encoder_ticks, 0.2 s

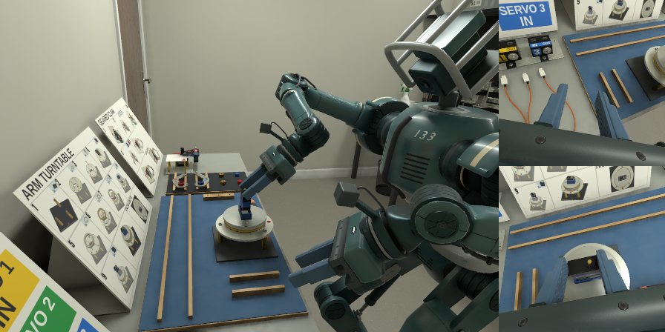R joints 110 16 -103 108 -123 79 98, 523 -2 160, 74 1 -67, 0 -100 -1, 39. L joints 74 85 -65 119 -90 49 4, 490 309 170, 66 -39 -64, -51 -86 0, 38. Torso joints 285. Base. Camera 650 693 495, -17 -92 -36, -98 17 3
3301,2231,871,3274,653,2952,3166,39,2891,3018,1313,3399,1028,2607,2092,38,285,0,0,2048

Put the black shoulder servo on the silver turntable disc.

3300,2231,870,3275,651,2951,3166,0,2890,3018,1313,3399,1028,2607,2092,38,285,0,0,2048
